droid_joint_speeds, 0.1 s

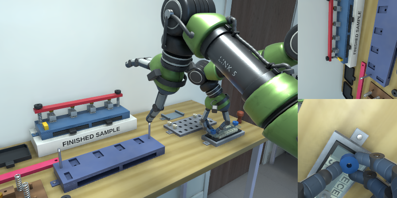R joints -12 34 39 -18 -109 -27, 571 -153 52, 0 0 -100, 78 62 -1, 9, tips 0 -14 144, 12 17 146, -12 8 144. L joints 0 -9 131 0 -105 0, 519 220 290, 83 0 -55, -55 0 -83, 126, tips 0 75 145, 12 -74 147, -12 -74 147. Torso joints 842. Base. Camera 42 534 471, 77 -54 -34, -57 -82 2

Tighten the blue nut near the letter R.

[0.27, 0.00, 0.00, 1.30, -0.02, 1.90, 1.00, 0.000, 0.000, 0.000, 0.000, 0.000, 0.000, 0.000, 0.000, 0.000, 0.00, 0.01, -0.01, 0.00, 0.00, 0.00, 0.00, 0.000, 0.000, 0.000, 0.000, 0.000, 0.000, 0.000, 0.000, 0.000, -0.001, 0.000, 0.000, 0.00]
